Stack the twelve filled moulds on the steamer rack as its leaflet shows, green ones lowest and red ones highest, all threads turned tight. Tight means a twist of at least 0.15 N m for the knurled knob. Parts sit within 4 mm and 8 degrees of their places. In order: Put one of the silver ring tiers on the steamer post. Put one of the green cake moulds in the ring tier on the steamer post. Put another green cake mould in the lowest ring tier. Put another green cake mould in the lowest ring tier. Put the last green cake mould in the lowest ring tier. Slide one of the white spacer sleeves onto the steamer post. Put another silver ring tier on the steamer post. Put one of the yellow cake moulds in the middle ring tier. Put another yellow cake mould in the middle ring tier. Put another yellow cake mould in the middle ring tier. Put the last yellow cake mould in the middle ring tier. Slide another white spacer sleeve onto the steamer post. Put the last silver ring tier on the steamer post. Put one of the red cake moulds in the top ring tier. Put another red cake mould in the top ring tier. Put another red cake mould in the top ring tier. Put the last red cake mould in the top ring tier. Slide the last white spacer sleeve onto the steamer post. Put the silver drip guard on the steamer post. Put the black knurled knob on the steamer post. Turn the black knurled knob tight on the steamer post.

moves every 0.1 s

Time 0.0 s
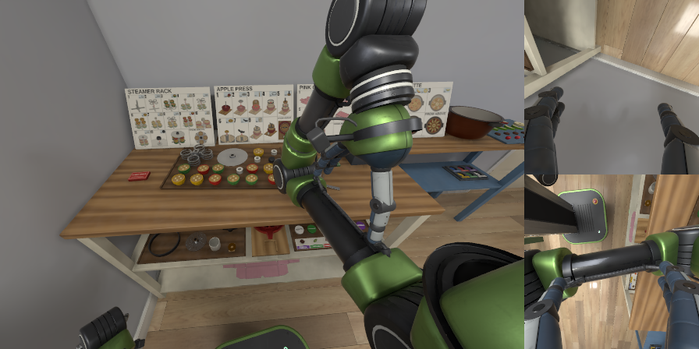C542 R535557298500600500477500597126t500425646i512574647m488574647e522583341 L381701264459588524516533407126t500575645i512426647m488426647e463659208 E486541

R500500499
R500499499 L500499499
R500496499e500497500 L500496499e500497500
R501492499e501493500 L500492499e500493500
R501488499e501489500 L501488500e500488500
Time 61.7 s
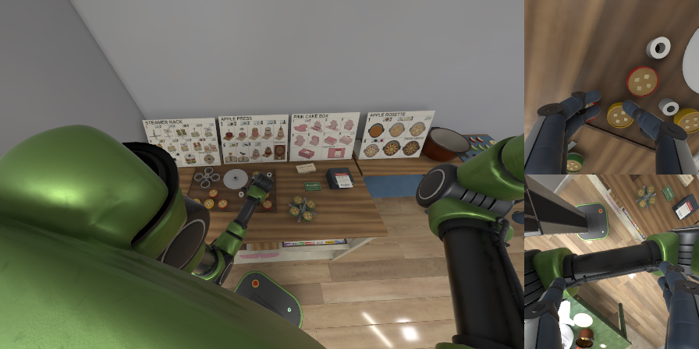C555 R574553252500600500555500583126t500425646i512574647m488574647e597578291 L492711366500600500467500594031t500524645i512476646m488476646e460659272 E533554

L434503523501503500500t500503501
L438503521501503500500
L451502516
L465501511501502501500
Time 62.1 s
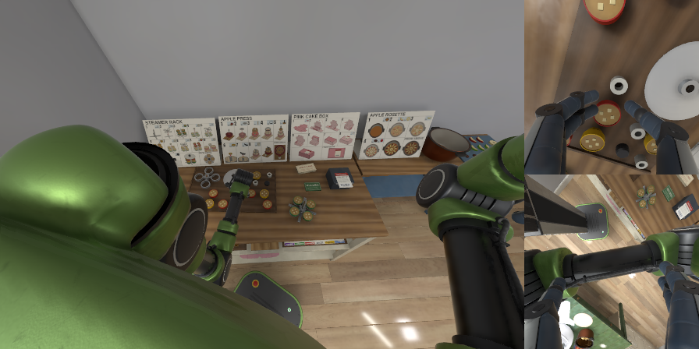C555 R574553252500600500555500583126t500425646i512574647m488574647e598578291 L473712373501600500470500595035t500527645i512475646m488475646e460659271 E533554

L480501506
hold
hold
hold
hold
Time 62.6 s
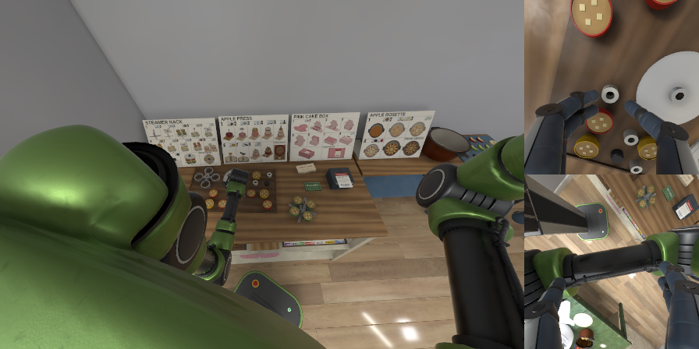C555 R574553252500600500555500583126t500425646i512574647m488574647e597578291 L470712374500600501471499596035t500527645i512474646m488474646e460659271 E533554

L500503499
L500508498499500500500
L500515498
L500519498
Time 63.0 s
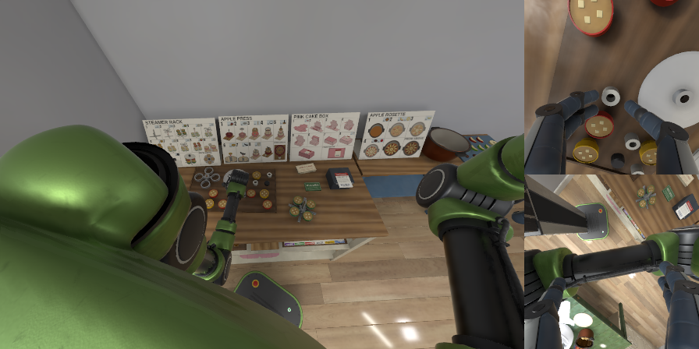C555 R574553252500600500555500583126t500425646i512574647m488574647e598578291 L470715374500600500471500596035t500527645i512474646m488474646e460659272 E533554

L500519499
L500515499
hold
L500504499
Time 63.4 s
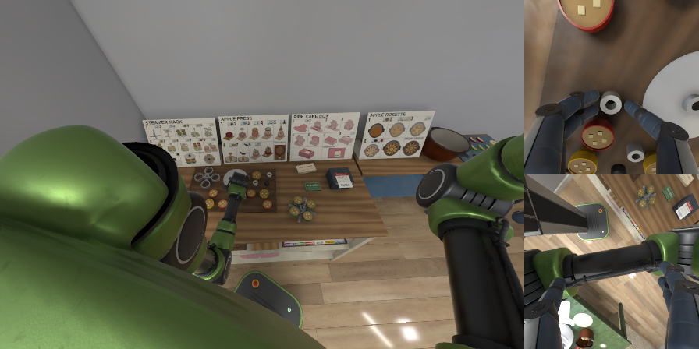C555 R574553252500600500555500583126t500425646i512574647m488574647e598578291 L470720374500600500471500596035t500527645i512474646m488474646e460659272 E533554

hold
Lt500496500i500503500m500504500
L500499499t500488500i500511500m500511500
Lt500489500m500511500
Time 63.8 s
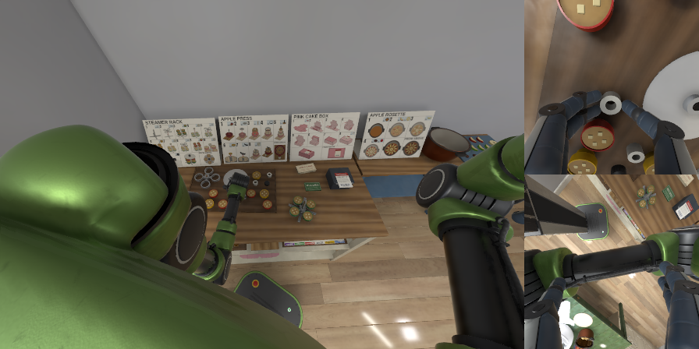C555 R574553252500600500555500583126t500425646i512574647m488574647e598578291 L470720374500600500471500596023t500520646i512480646m488480647e460659272 E533554

Lt500497499i500501500m500502500
Lt500495497i500503498m500504498
Lt500490495i500506497m500507497
L500498499i500507498
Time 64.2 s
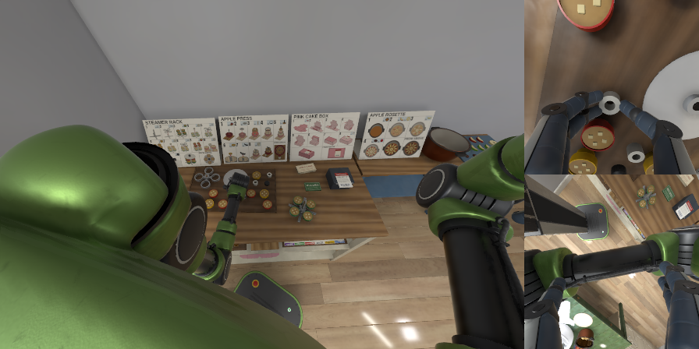C555 R574553252500600500555500583126t500425646i512574647m488574647e598578291 L470720374500600500471500596021t500519644i512480646m488480646e460659272 E533554

L500492499i500507498m500508497
L502484498
L513474496500503500500t500492498i500508498
L528467492500507500500
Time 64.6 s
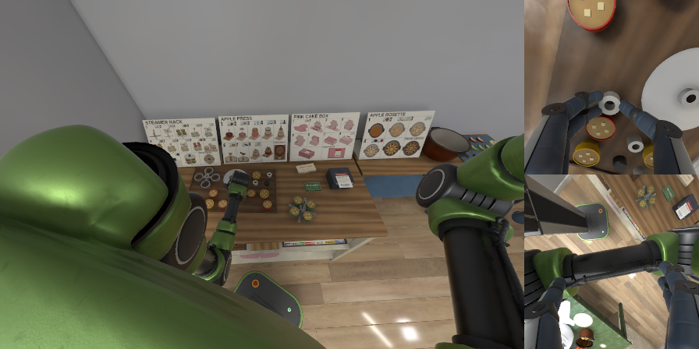C555 R574553252500600500555500583126t500425646i512574647m488574647e598578291 L472715373500600500472500596021t500519645i512481646m488481646e460659271 E533554

L545467488500511500500
L557472484500515500500
L565476482499516500500
L567479482499517500500
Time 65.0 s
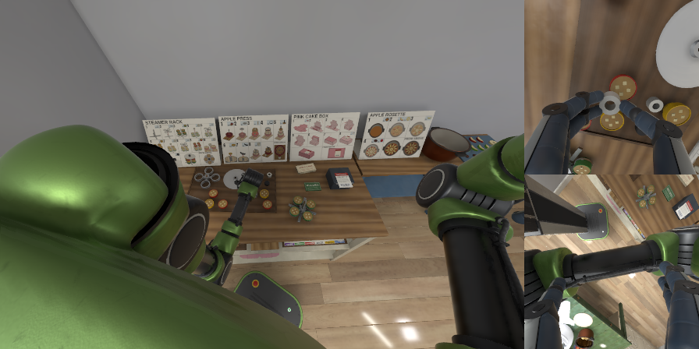C555 R574553252500600500555500583126t500425646i512574647m488574647e597578291 L490706368499600500488500599021t500519645i512481646m488481646e460659271 E533554

L568479482500517499500
L568480482500517499500
L569479482500517499500
L569479482499516499500
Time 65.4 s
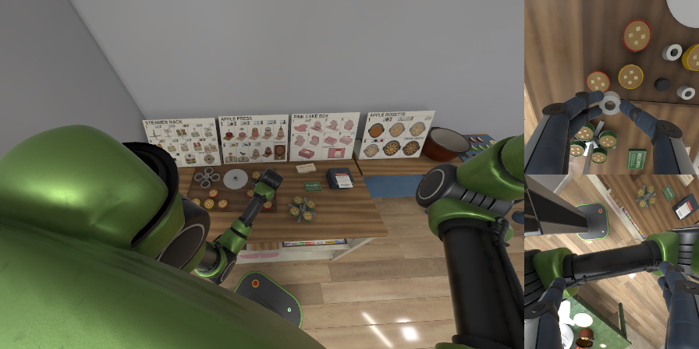C555 R574553252500600500555500583126t500425646i512574647m488574647e597578291 L512700363499600500507500600021t500519645i512481646m488481646e462659274 E533554

L569479482499515499500
L568479482499515499500
L568479482500514499500
L567479482500514500500
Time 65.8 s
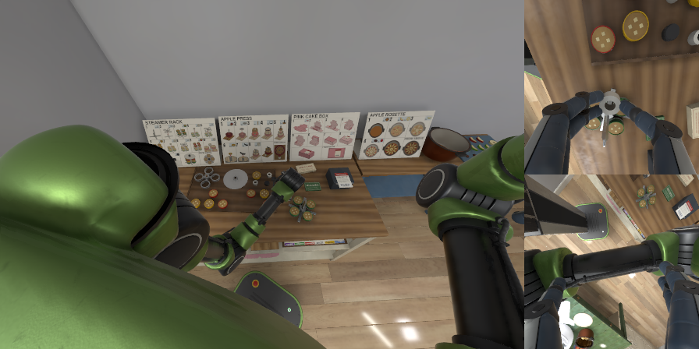C555 R574553252500600500555500583126t500425646i512574647m488574647e597578291 L531694358499600500521500598021t500519645i512481646m488481646e469658280 E533554

L566481482500512500500
L561484484500511499500
L546494487500508499500
L530503491
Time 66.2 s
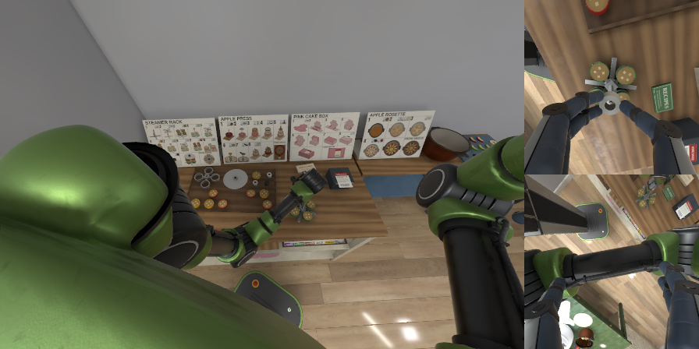C555 R574553252500600500555500583126t500425646i512574647m488574647e597578291 L553689352499600500534500594021t500519645i512481646m488481646e479656285 E533554

L514506495
L506504498500501499500
L501501499
hold
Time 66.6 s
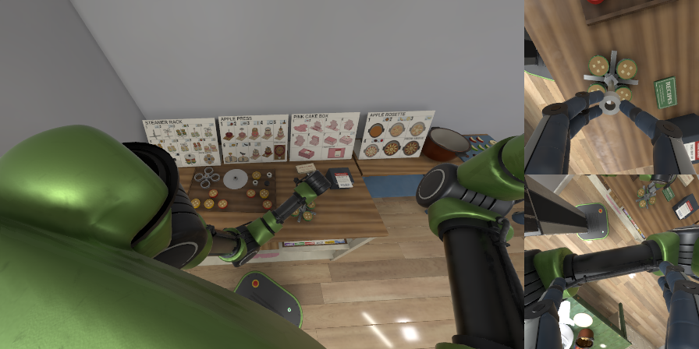C555 R574553252500600500555500583126t500425646i512574647m488574647e597578291 L555691351500600500535500593021t500519645i512481646m488481646e481655286 E533554

hold
hold
L498504500
L498509500
L498513500
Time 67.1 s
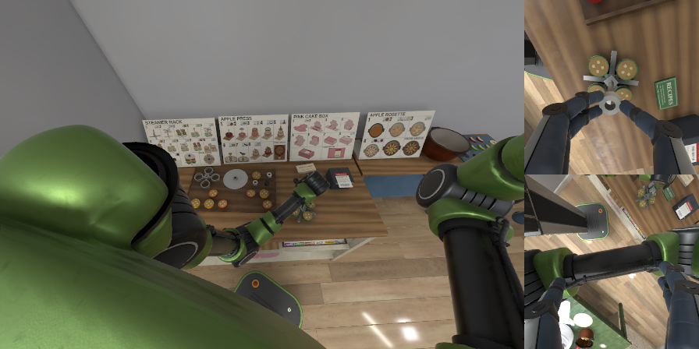C555 R574553252500600500555500583126t500425646i512574647m488574647e597578291 L555692352500600500535500593021t500519645i512481646m488481646e480655286 E533554

L498514500
L499515499
L499516499
L499518499
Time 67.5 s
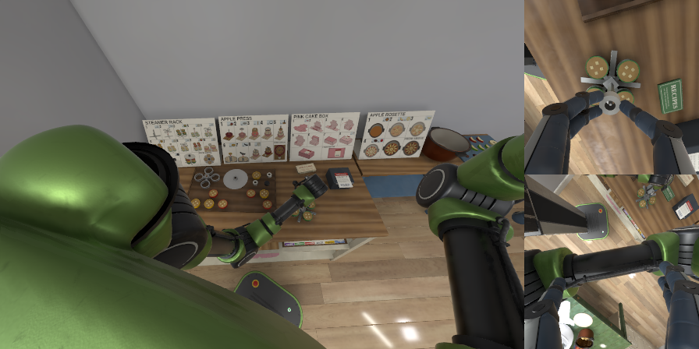C555 R574553252500600500555500583126t500425646i512574647m488574647e597578291 L555698352500600500536500593021t500519645i512481646m488481646e480656285 E533554

L499522499
L499528500
L499535500
L499537499
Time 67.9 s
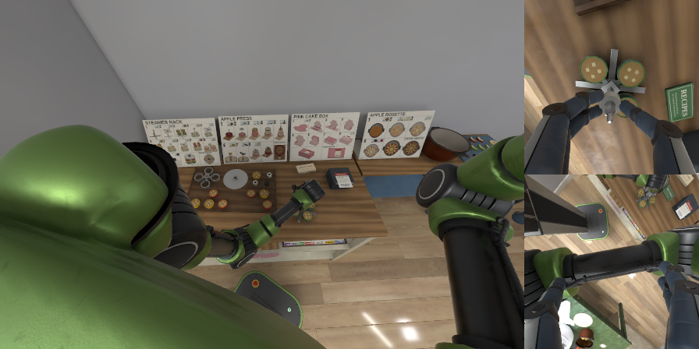C555 R574553252500600500555500583126t500425646i512574647m488574647e597578291 L555707352500600500535500593021t500519645i512481646m488481646e479656285 E533554

L499536499
L499528499
L499519499t500493498i500505498m500506498
L499510499t500498499i500502499m500502499
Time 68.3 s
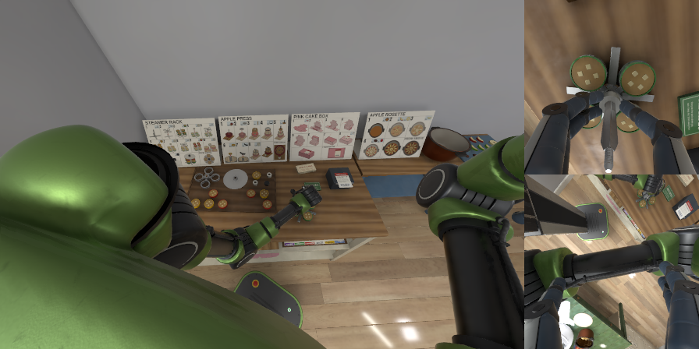C555 R574553252500600500555500583126t500425646i512574647m488574647e597578291 L555716352500600500536500593021t500519645i512481646m488481646e479656284 E533554

L499504499500500500500t500501500i500499500m500499500
Lt500502500i500498500m500498500
Lt500502500i500497500m500498500
Li500498500m500498500
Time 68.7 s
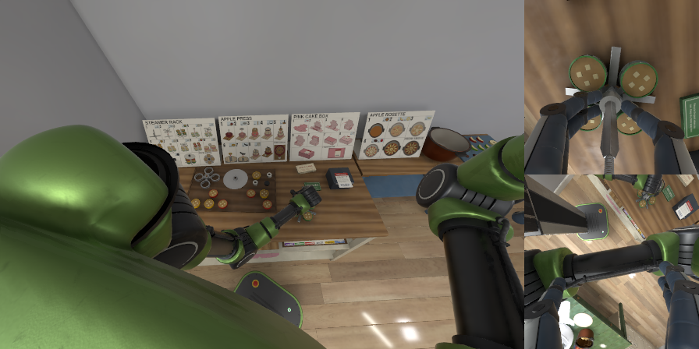C555 R574553252500600500555500583126t500425646i512574647m488574647e597578291 L555717352500600500536500593026t500522645i512478646m488479646e479656284 E533554

Li500499500
Lt500501500
Lt500502500i500499500
hold
Lm500499500
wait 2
L499491500
L497483501500499500500
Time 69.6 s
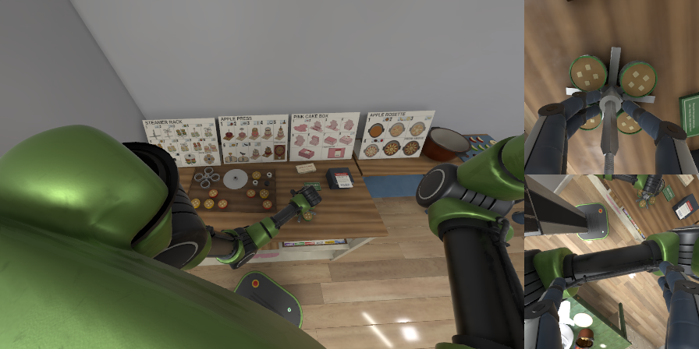C555 R574553252500600500555500583126t500425646i512574647m488574647e597578291 L555716352500600500535500594030t500524645i512477646m488477646e479656284 E533554

L483476505500494499500
L467474511500488499500t500505500i500495500m500495500
L448480518500481500500t500514500i500486500m500487500
L437489522500477500500t500515500i500485500m500486500
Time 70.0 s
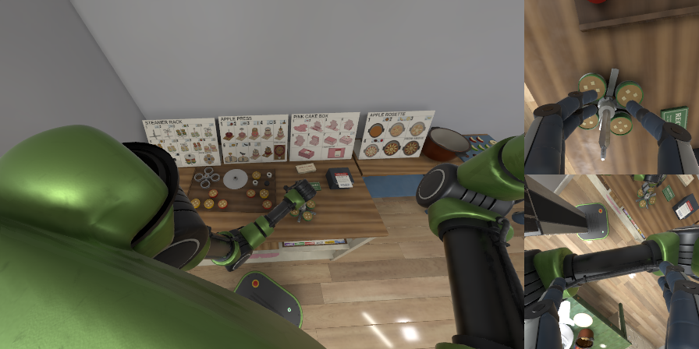C555 R574553252500600500555500583126t500425646i512574647m488574647e597578291 L544709356501600500522500598046t500532645i512469646m488469646e475657283 E533554

L430497525500473501500
L429500525500472501500
L428500526500471501500
L428501525500470501500
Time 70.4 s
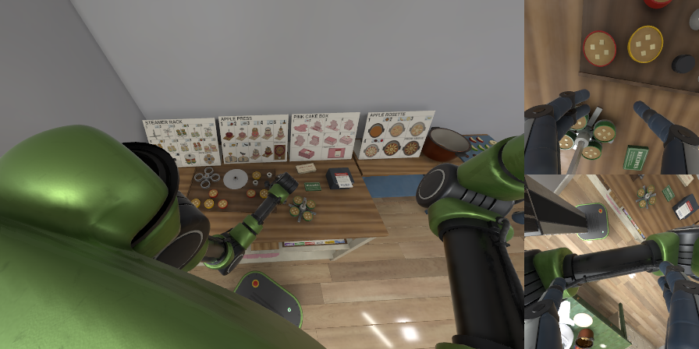C555 R574553252500600500555500583126t500425646i512574647m488574647e597578291 L524708363501600499495501600060t500539645i512462646m488463646e468658281 E533554

L428501526501470501500
L428501525501470501500
L427501525500469501500
L427501526500469501500
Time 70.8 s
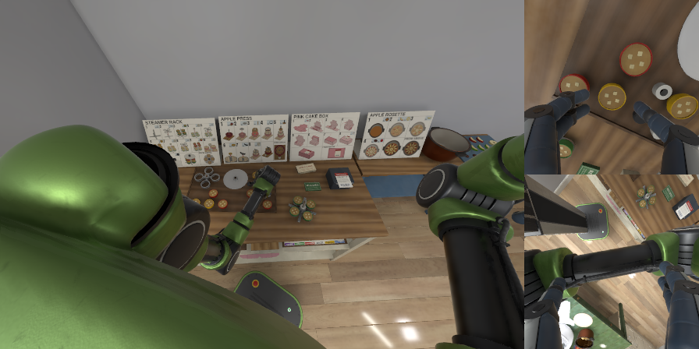C555 R574553252500600500555500583126t500425646i512574647m488574647e597578291 L498709373501600500458501591061t500540645i512462646m488462646e465658281 E533554

L427501526500469501500
L428501526501470501500
L428500525500470501500
L428500526500470501500
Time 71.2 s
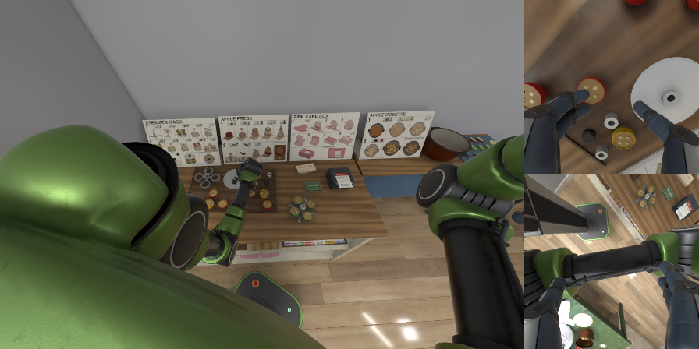C555 R574553252500600500555500583126t500425646i512574647m488574647e597578291 L475709382501600500430501571061t500540645i512462646m488462646e464658285 E533554

L428500526500471501500
L428500526501471501500
L428500526501472501500
L427500525500472501500
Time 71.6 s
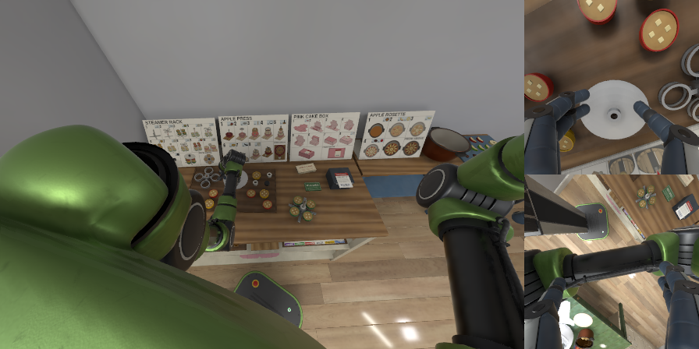C555 R574553252500600500555500583126t500425646i512574647m488574647e598578290 L452710391501600500411501545061t500540645i512462646m488462646e462656295 E533554

L428500526500474501500
L428500525500474501500
L430500524500476501500
L434500522500477501500
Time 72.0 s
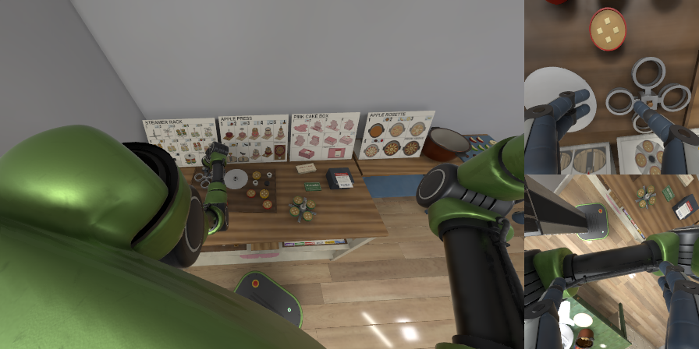C555 R574553252500600500555500583126t500425646i512574647m488574647e598578290 L431710398501600500402501521061t500540645i512462646m488462646e456651309 E533554

L447499518501482501500
L462499512501487501500
L479498506
L491498502
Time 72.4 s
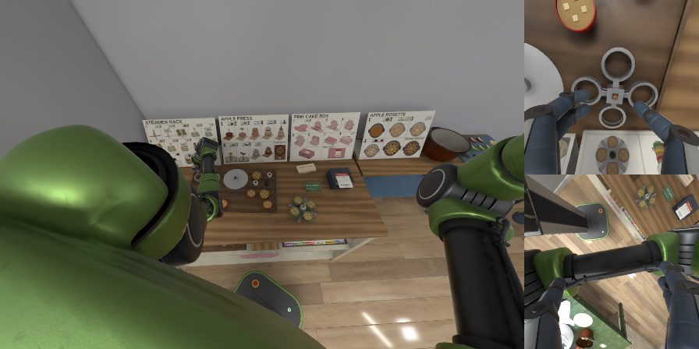C555 R574553252500600500555500583126t500425646i512574647m488574647e598578290 L417711404500600500400500504061t500540645i512462646m488462646e451645318 E533554

hold
hold
L500499499500500500500
hold
hold
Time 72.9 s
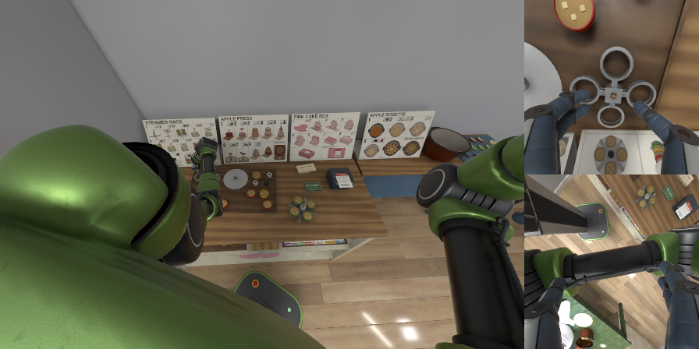C555 R574553252500600500555500583126t500425646i512574647m488574647e598578290 L416711404500600500400500503061t500540645i512462646m488462646e450645319 E533554

L501502499
L501506498
L502513498
L501518498
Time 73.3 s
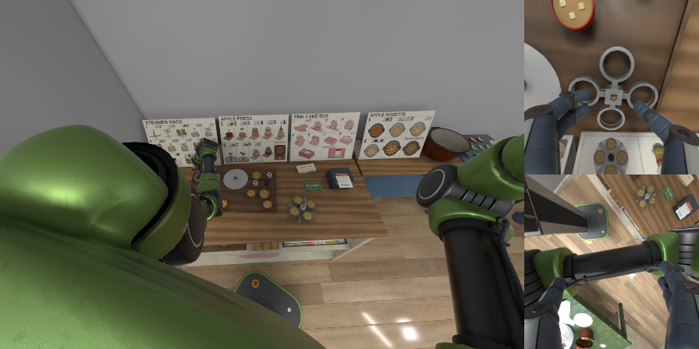C555 R574553252500600500555500583126t500425646i512574647m488574647e598578290 L416712404500600500400500503061t500540645i512462646m488462646e450645319 E533554

L501518499
L501514499
hold
hold
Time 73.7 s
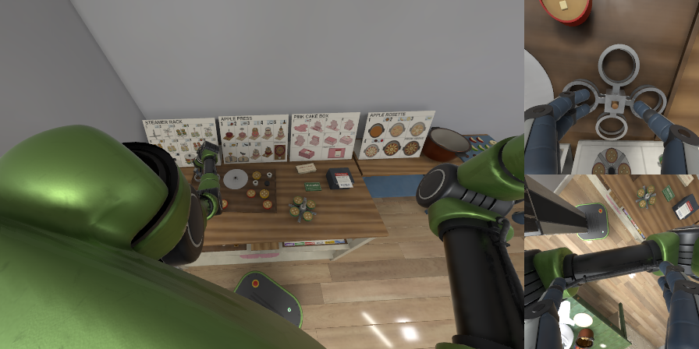C555 R574553252500600500555500583126t500425646i512574647m488574647e598578290 L417718404500600500400500503061t500540645i512462646m488462646e450644320 E533554

hold
L500499498t500496500i500504500m500504500
Lt500488500i500512500m500512500
Lt500488500
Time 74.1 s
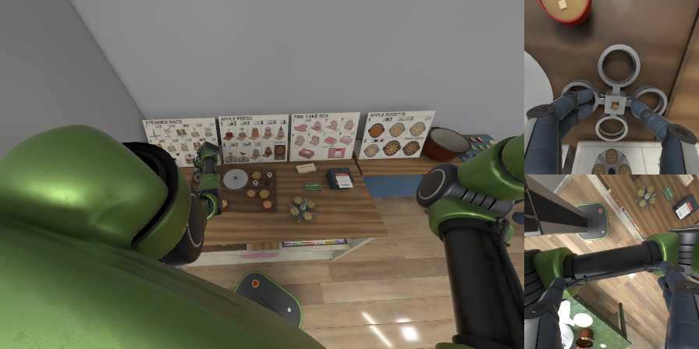C555 R574553252500600500555500583126t500425646i512574647m488574647e598578290 L417718404500600500400500503048t500533645i512468646m488469646e450644320 E533554

Lt500488500i500511500m500511500
Lt500499500i500501500m500501500
Lt500493498i500505499m500505499
Lt500488497i500509498m500509498
Lt500488497
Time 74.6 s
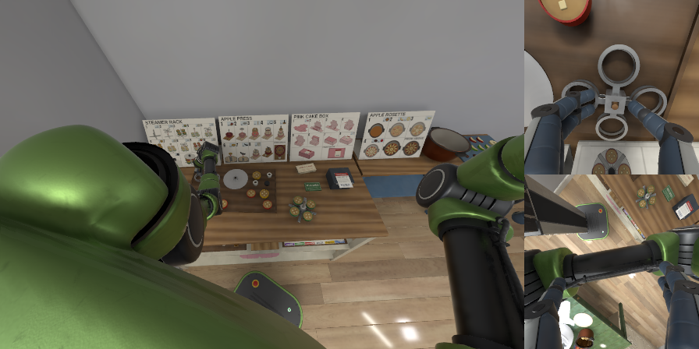C555 R574553252500600500555500583126t500425646i512574647m488574647e598578290 L417718404500600500400500503046t500532645i512469647m488469647e450644320 E533554

L500499499t500488497
L500493499
L502485498
L508471496500501500500
L517462492500503500500
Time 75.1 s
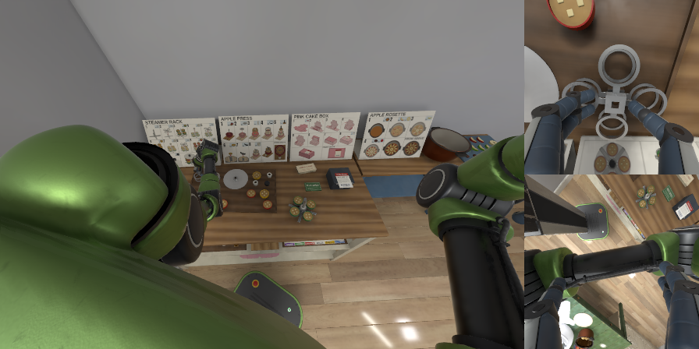C555 R574553252500600500555500583126t500425646i512574647m488574647e598578290 L418713403500600500400500504046t500532645i512469647m488470647e451645318 E533554

L535463486500506500500
L551471479500509500500
L563481475500511500500
L568486473500512499500
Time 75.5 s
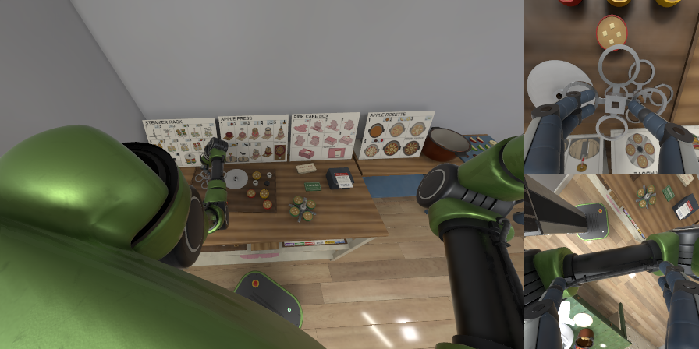C555 R574553252500600500555500583126t500425646i512574647m488574647e598578290 L434704397499600500401499513046t500532645i512469647m488470647e456650310 E533554

L569489473500513499500
L569489472499514499500
L569490472499515500500
L569489472499516500500
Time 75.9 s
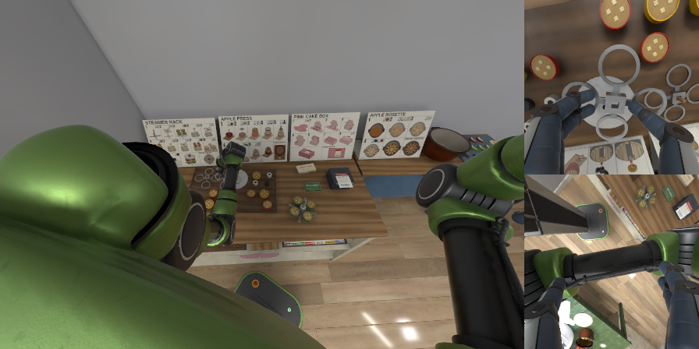C555 R574553252500600500555500583126t500425646i512574647m488574647e598578290 L456701389500600500404500529046t500532645i512469647m488469647e462654299 E533554

L569490472500517499500
L569489473500517499500
L569490473500517499500
L569490473500518499500
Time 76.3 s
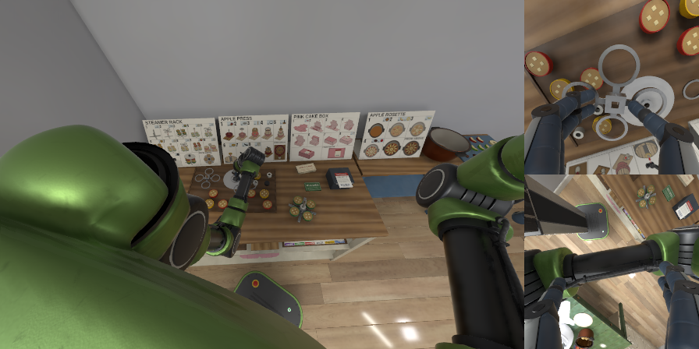C555 R574553252500600500555500583126t500425646i512574647m488574647e597578291 L475698381500600500410500544046t500532645i512469647m488469647e466656291 E533554

L569490473500518499500
L569490472499518500500
L569489473499519500500
L569489473500519499500
